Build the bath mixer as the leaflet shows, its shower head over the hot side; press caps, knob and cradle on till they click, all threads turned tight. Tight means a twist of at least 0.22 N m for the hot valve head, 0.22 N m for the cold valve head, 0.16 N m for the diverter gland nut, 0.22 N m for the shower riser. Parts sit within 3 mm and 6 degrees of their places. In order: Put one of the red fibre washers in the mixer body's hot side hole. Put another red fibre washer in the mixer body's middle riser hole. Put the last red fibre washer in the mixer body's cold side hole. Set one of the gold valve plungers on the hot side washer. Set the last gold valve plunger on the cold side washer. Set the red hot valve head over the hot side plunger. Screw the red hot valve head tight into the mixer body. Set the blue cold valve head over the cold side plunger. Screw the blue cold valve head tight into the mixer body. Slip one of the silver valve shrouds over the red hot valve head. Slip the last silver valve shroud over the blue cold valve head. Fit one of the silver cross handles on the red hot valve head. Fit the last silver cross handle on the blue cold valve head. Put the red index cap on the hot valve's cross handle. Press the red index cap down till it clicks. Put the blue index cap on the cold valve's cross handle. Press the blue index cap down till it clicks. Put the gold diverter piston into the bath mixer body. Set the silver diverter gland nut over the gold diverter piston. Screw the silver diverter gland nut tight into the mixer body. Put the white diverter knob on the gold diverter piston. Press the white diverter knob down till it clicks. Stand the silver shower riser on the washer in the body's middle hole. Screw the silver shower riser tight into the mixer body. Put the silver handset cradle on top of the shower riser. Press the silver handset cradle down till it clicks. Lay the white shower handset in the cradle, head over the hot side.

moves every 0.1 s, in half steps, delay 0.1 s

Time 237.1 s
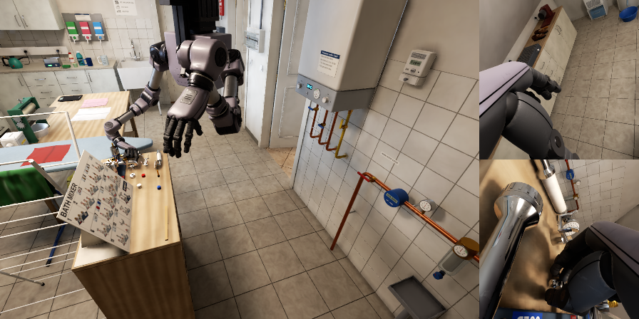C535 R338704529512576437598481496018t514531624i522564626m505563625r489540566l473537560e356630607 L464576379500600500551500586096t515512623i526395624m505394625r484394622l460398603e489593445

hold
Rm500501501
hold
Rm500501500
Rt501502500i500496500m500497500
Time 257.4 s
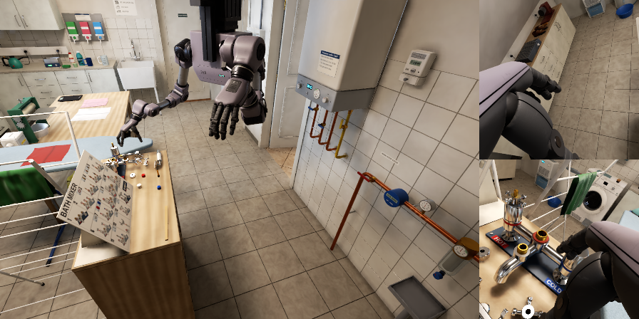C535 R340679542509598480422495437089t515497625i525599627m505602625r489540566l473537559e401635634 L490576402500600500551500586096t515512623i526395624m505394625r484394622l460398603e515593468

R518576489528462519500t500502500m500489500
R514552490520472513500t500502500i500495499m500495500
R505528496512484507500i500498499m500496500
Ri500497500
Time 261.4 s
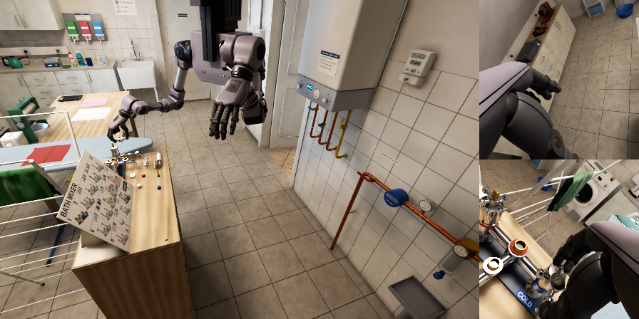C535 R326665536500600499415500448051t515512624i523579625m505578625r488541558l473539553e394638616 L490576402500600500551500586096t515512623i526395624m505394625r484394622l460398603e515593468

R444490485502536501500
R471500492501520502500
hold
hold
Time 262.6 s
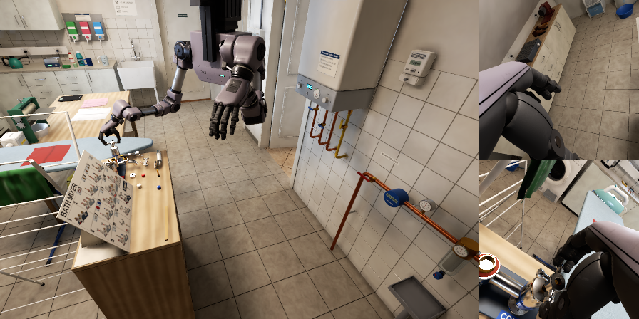C535 R316672534500600501405500469051t515512624i523579625m505578625r488542557l473539552e391638604 L490576402500600500552500586096t515512623i526395624m505394625r484394622l460398603e515593468

R500526500
R501516502
hold
hold
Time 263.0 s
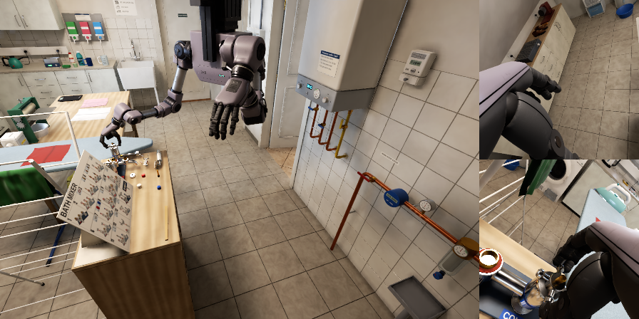C535 R316676534500600500405500468051t515513624i523579625m505578625r488542557l473539552e392638604 L490576402500600500552500586096t515512623i526395624m505394625r484394622l460398603e515593468

R500502500t501504500i500498500m500498500
Rt500499500i500499500m500499500
Ri500501500m500501500
Ri500501500m500501500
Rt500499500i500502500m500502500
Rm500502500
Rt500495500i501505500m500505500
Rt500495500i501506500m500507500r500499504l500499503
Rt500496500r500499505l500499505
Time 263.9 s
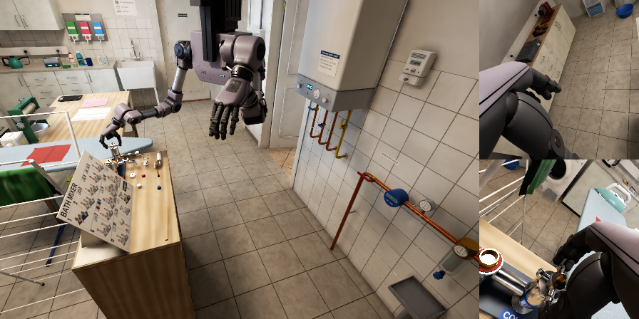C535 R316676534500600500405500468057t515510625i524582625m505582625r488542557l473539552e392638604 L490576402500600500552500586096t515512623i526395624m505394625r484394622l460398603e515593468

Rr500498506
Rr500499505l500500504
hold
Rr500500502
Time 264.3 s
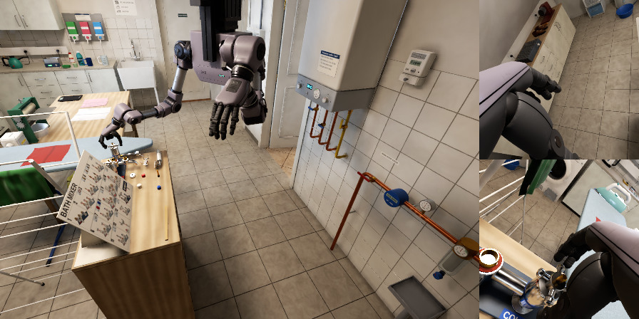C535 R316676534500600500405500468066t514506625i524587625m505587625r489540564l473538557e392638604 L490576402500600500552500586096t515512623i526395624m505394625r484394622l460398603e515593468

Rl500500501
Rr500500501
Rt501501500
R500498500
hold
Rt500501500
hold
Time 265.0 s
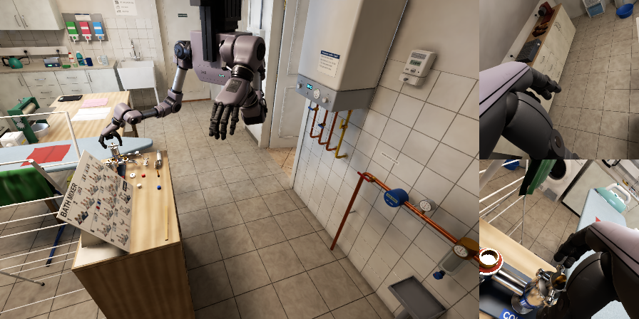C535 R316676534500600500405500468065t515507624i524587625m505587625r489540566l473538559e392638604 L490576402500600500552500586096t515512623i526395624m505394625r484394622l460398603e515593468

hold
R500486500
R500464500
R512460490500486500500
R533480478500462500500
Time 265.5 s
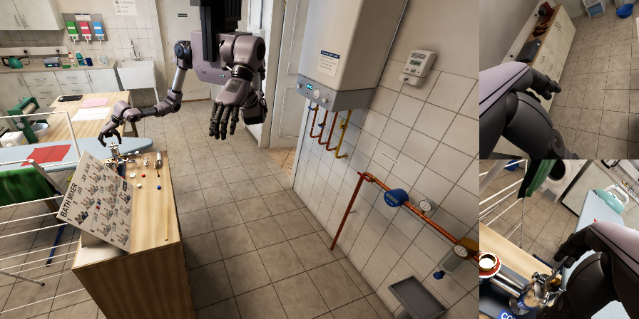C535 R317670533500600500406500465065t515507624i524587625m505587625r489540566l473538559e391638604 L490576402500600500552500586096t515512623i526395624m505394625r484394622l460398603e515593468

R551506469500444500500
R557522465500438500500
R556528463498438499500
R556530463498436499500
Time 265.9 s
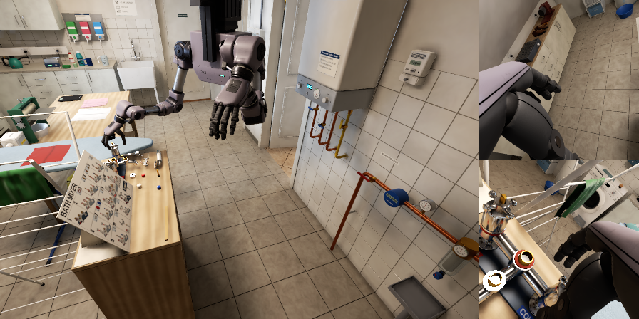C535 R328673526500600501429500430065t515507624i524587625m505587625r489540566l473538559e395639606 L490576402500600500552500586096t515512623i526395624m505394625r484394622l460398603e515593468

R556530463499436498500
R558528463499438498500
R558528463498438499500
R556530463498436499500
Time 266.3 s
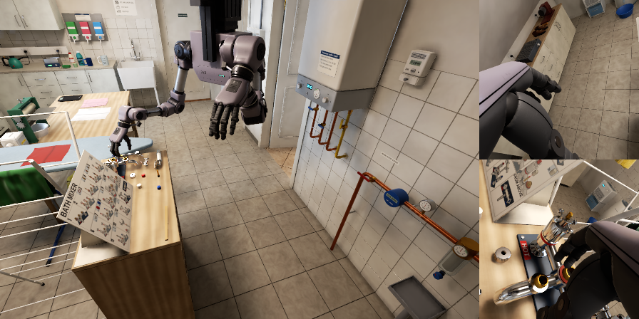C535 R338678520500600501462500408065t515507624i524587625m505587625r489540566l473538559e397640605 L490576402500600500552500586096t515512623i526395624m505394625r484394622l460398603e515593468

R556530463499436498500
R556530463500438500500
R558530463500438500500
R558530463499436498500
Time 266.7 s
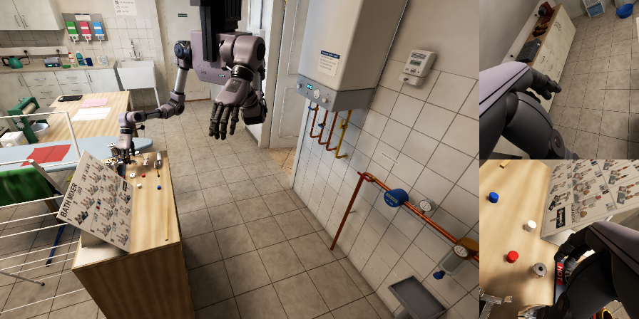C535 R352686511499600500512500401065t515507624i524587625m505587625r489540566l473538559e398640596 L490576402500600500552500586096t515512623i526395624m505394625r484394622l460398603e515593468

R556528463499436498500
R552528464500438500500
R550526469500446500500
R537518475499460498500
